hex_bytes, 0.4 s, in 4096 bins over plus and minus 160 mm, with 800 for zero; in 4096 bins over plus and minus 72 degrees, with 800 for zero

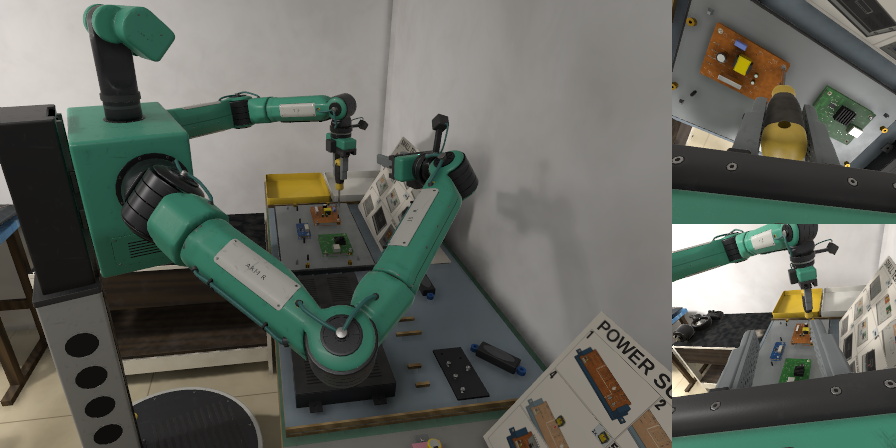R 135 303 941, -41 14 90, 91 0 41, 49. L 25 480 1317, 1 100 -1, 49 -1 -87, 33. Base. Camera 684, 1 45 89, 100 -3 0

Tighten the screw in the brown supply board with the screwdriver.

8008008008008008008CE7F67EA80080881124FFFF800800800
